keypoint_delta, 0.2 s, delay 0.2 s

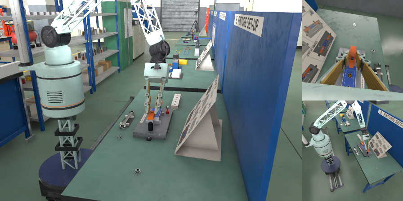R 3 464 1119, -12 78 -62, -98 0 19, 27. Base. Camera 586, 0 35 94, 100 0 0

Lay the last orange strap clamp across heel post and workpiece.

R501514500494499501505499499
